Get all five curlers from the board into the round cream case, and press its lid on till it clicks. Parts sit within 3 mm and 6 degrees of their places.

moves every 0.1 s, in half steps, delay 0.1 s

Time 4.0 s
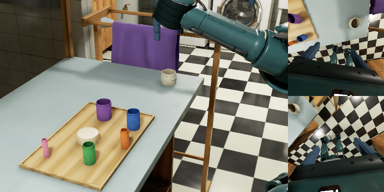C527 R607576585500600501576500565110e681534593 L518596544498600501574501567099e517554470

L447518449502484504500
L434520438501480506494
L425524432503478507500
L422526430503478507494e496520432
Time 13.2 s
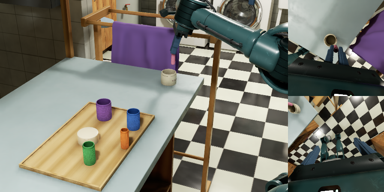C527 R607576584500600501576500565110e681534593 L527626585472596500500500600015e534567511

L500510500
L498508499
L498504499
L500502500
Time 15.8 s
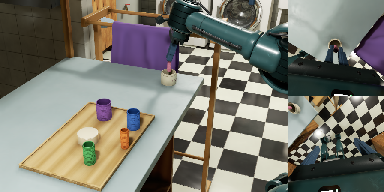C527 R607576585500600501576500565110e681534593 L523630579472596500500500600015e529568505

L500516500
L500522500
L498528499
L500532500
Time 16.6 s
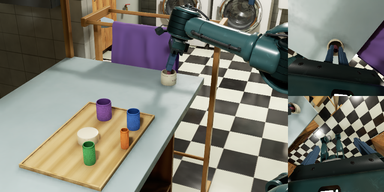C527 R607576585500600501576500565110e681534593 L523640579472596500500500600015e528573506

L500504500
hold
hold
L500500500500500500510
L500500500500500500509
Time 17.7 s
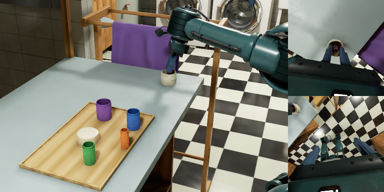C527 R607576585500600501576500565110e681534593 L523641579472596500500500600024e528573506

L496466488
L491452474500500500503
L484456453
L476470433499500497500
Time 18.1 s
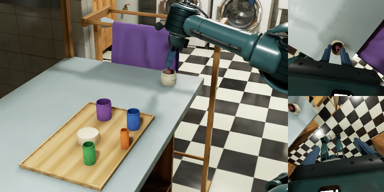C527 R607576585500600501576500565110e681534593 L521632573472596500500500600029e525568500

L470486414
L466496401498500496503e461484405
L465502399499500494500
L465500399500500493500
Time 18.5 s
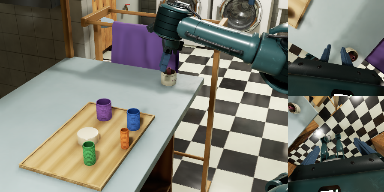C527 R607576585500600501576500565110e681534593 L514630552475597500500500600032e516565479

L466500397498500492500
L468502398498498492503
L467502400500498490500
L467500400498500489500
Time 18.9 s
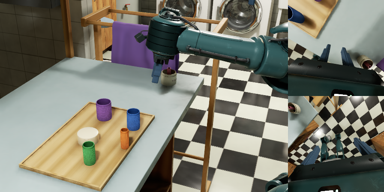C527 R607576585500600501576500565110e681534593 L506631530481598501500499600035e512568455

L467500400498500489500
L467500400500500490503
L467500400501500488500
L467500400499500487500
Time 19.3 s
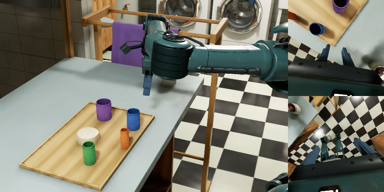C527 R607576585500600501576500565110e681534593 L498631507489599501500499600038e515574433

L469500401500500490500
L467500400498500492503
L466500401497500493500
L467500402499500494500
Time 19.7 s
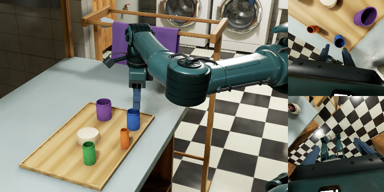C527 R607576584500600501576500565110e681534593 L491631484497600500500500600041e523579416

L471502412501500496500
L475504427499500497503
L482508451
L489510473498498499500
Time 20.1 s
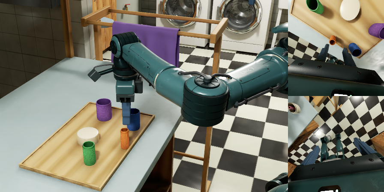C527 R607576584500600501576500565110e681534593 L486632468499600500500500600044e529583407

L496510488
L498508496
L500506500
hold
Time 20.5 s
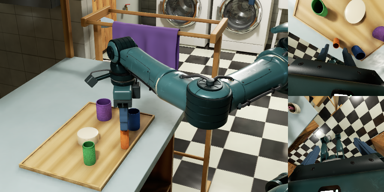C527 R607576584500600501576500565110e681534593 L485634467500600500500500600044e530583407

hold
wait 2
L497508501
L497516501501500498492
L498524499
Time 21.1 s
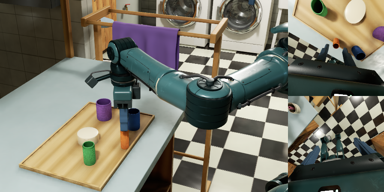C527 R607576584500600501576500565110e681534593 L485635467500600500499500600044e530583407

L500528500500500500500
L500526500
L500518500
L500508500
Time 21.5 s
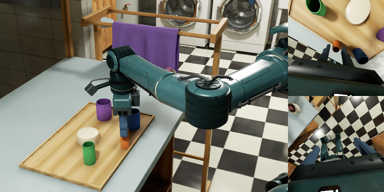C527 R607576584500600501576500565110e681534593 L485640467500600500500500600036e530584407

hold
hold
L500500500500500500483
hold
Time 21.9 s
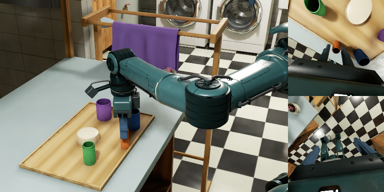C527 R607576584500600501576500565110e681534593 L485641467500600500500500600034e530584407

hold
hold
hold
L500500500500500500493
hold
L500500500500500500504
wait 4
L501494503500500500490
L503486509
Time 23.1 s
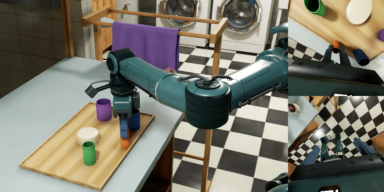C527 R607576584500600501576500565110e681534593 L485641467500600500499500600024e529583407

L509466526
L514446543
L520434560
L526436576
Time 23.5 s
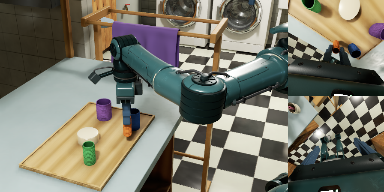C527 R607576584500600501576500565110e681534593 L488630476500600500499500600024e526581412

L529452585e467466555
L531472589e466464559
L531488589500500500500e470468562
L531498589e471470570
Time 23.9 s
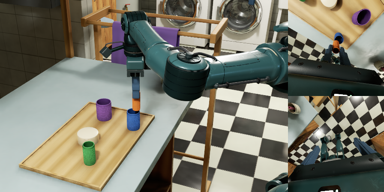C527 R607576585500600501576500565110e681534593 L495623495500600500500500600024e518574425

L530500591
L531500589
L531500589
L529500588
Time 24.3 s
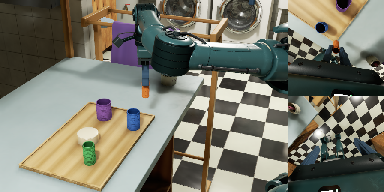C527 R607576584500600501576500565110e681534593 L502622515500600500500500600024e514569442

L531500589
L531502589
L530500591e502480589
L531500589e507486589
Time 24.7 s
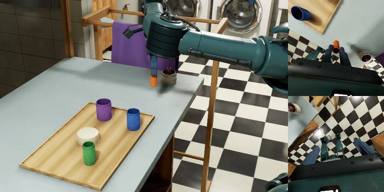C527 R607576584500600501576500565110e681534593 L509623536500600500500500600024e513565461

L531500589e510494587
L530502591e517496589
L530500591
L531500589
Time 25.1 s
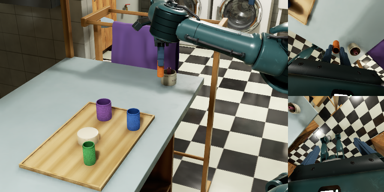C527 R607576585500600501576500565110e681534593 L516622556500600500500500600024e517564481

L530500586
L528500582
L523502572
L518504556
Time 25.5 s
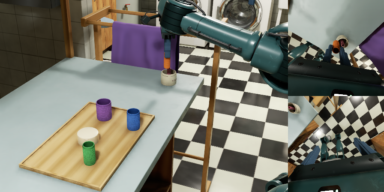C527 R607576585500600501576500565110e681534593 L522623574500600500500500600024e525566499

L511504534
L506506516
L501506506
L499504502
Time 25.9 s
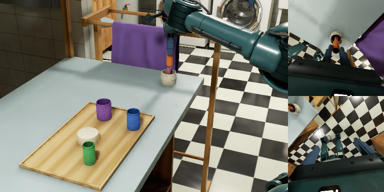C527 R607576584500600501576500565110e681534593 L524624579500600500500500600024e528567504

L499504502
L500502500
hold
hold
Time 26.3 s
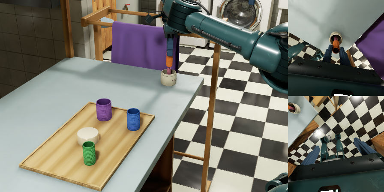C527 R607576585500600501576500565110e681534593 L524624579500600500500500600024e528567504

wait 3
L500504500
L498510499
L498512499
L500512500
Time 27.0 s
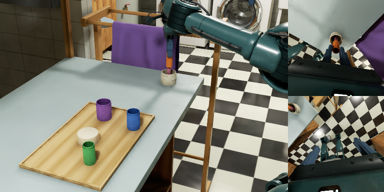C527 R607576585500600501576500565110e681534593 L523626579500600500500500600024e528568504

L501514498
L501516498
L500522500
L500528500
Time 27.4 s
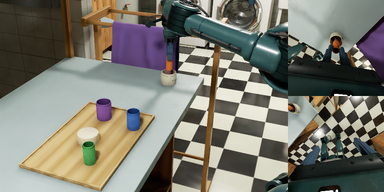C527 R607576584500600501576500565110e681534593 L524630579500600500500500600024e527570504

L500534500
L500538500
L500536500
L500532500
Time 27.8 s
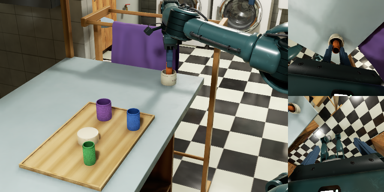C527 R607576585500600501576500565110e681534593 L524638579500600500500500600024e527574505

L500524500
L500514500
L500506500
L500504500
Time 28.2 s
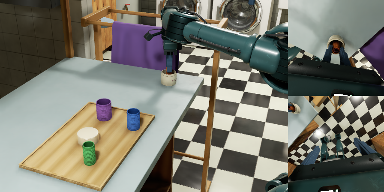C527 R607576585500600501576500565110e681534593 L523641579500600500500500600024e527576505

hold
hold
hold
L500498500500500500510
L500500500500500500509
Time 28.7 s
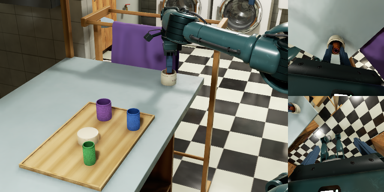C527 R607576584500600501576500565110e681534593 L523642579500600500500500600024e527576505

L500500500
hold
hold
hold
L500492500
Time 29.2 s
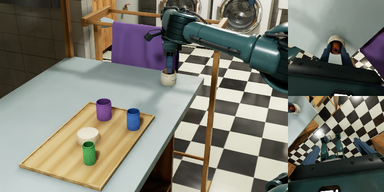C527 R607576584500600501576500565110e681534593 L523642579500600500500500600033e527576505

L498484496500500500503
L495466487
L490454476
L479458456e476468457
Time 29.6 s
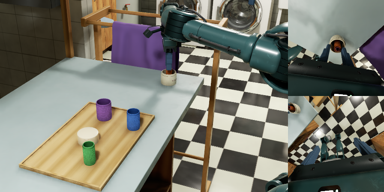C527 R607576585500600501576500565110e681534593 L522635576500600500500500600036e525572501

L469472435
L460486417
L455496406498500499504
L455500403
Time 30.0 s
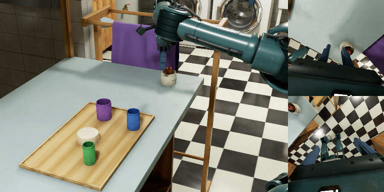C527 R607576584500600501576500565110e681534593 L514631559500600500500500600036e517568484

L455500403500500500505
L455500403
L455498403e489500410
L456498405e496500415
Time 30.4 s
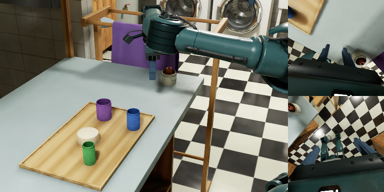C527 R607576584500600501576500565110e681534593 L504631537500600501500499600041e512569463

L455500403498500499503e500506415
L453500402
L453500402
L455500403
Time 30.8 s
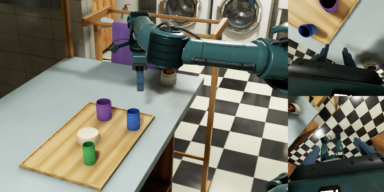C527 R607576584500600501576500565110e681534593 L493631515500600500500500600044e513571443

L455500403499500502503
L455500403
L454500405
L454500405
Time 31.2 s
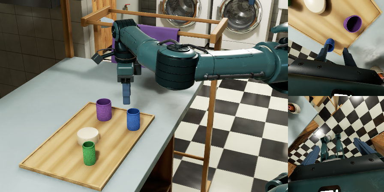C527 R607576584500600501576500565110e681534593 L483631493500600500500500600047e517576427

L454498405
L455498403
L455500403500500500504
L455500403
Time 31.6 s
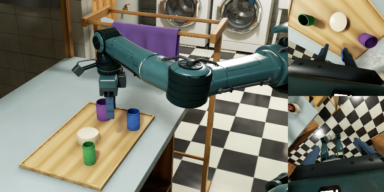C527 R607576584500600501576500565110e681534593 L473631472500600500500500600047e523579416

L455500406500500500505
L460504417
L465506430
L477508453
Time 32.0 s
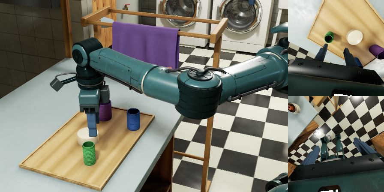C527 R607576584500600501576500565110e681534593 L464631453500600501500499600052e526581412

L488508472
L495508487
L498508496
L498506499
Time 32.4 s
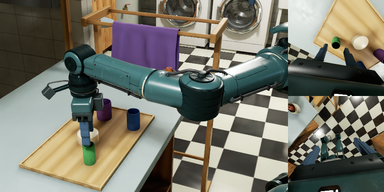C527 R607576584500600501576500565110e681534593 L462633449500600500500500600052e526582411

L499504502
hold
hold
hold
L500508500
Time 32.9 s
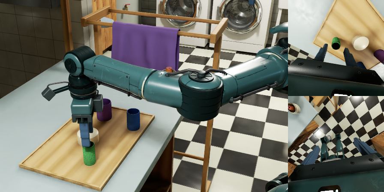C527 R607576585500600501576500565110e681534593 L462634449500600500500500600052e526581411

L500516500500500500493
L500524500
L500528500
L500526500
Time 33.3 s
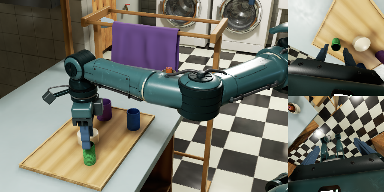C527 R607576584500600501576500565110e681534593 L462638449500600500500500600045e526582411

L500520500
hold
L500502500
L500500500500500500483
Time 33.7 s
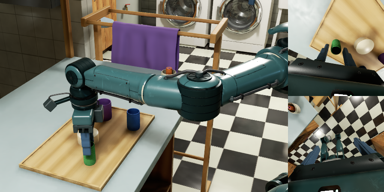C527 R607576584500600501576500565110e681534593 L462641449500600500500500600045e526582411

hold
hold
hold
L500500500500500500492
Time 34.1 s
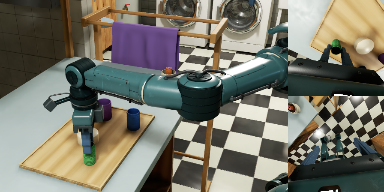C527 R607576584500600501576500565110e681534593 L462641449500600500500500600032e526582411

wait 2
L502494504500500500490
L503484509
L510464524
L519446540
L528434558
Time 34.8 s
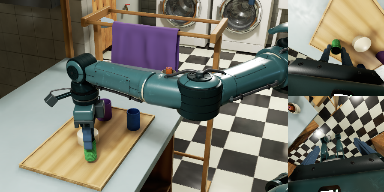C527 R607576584500600501576500565110e681534593 L464635453500600500500500600032e526581412

L535436573
L538452582
L540472586
L540488586
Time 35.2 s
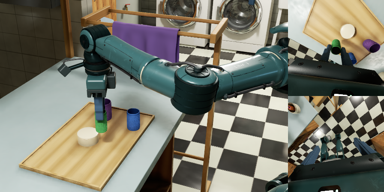C527 R607576585500600501576500565110e681534593 L471623470500600500500500600032e522579417

L540496586
L542500587
L540502586500500500500e481484542
L540502586e478478553
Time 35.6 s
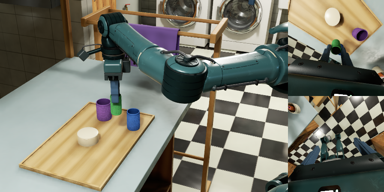C527 R607576584500600501576500565110e681534593 L481622489500600500500500600032e518576426

L542498584
L542500584
L540502586
L539500585
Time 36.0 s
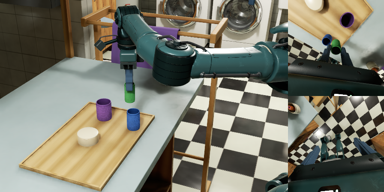C527 R607576584500600501576500565110e681534593 L490622508500600500500500600032e513573439

L540500586
L540500586
L540500586
L539500585500500500500e500486578
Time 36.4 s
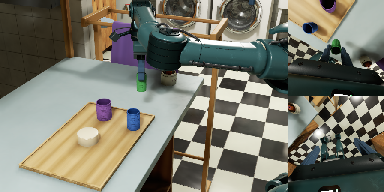C527 R607576584500600501576500565110e681534593 L499622527500600500500500600032e512571456

L542500584
L540500586
L540500586
L540500586
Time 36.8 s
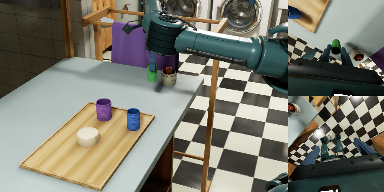C527 R607576585500600501576500565110e681534593 L508622546500600499500501600032e514569474

L540500586
L540500586
L538502582
L536502575
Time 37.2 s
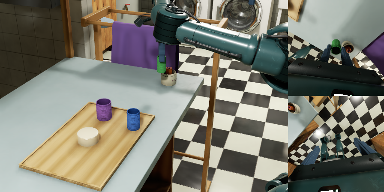C527 R607576585500600501576500565110e681534593 L517622565500600499500501600032e521569493

L529502564
L521504544
L514508526
L505508513
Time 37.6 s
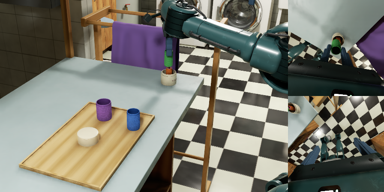C527 R607576585500600501576500565110e681534593 L523623578500600499500501600032e527571504

L501506506
hold
hold
hold
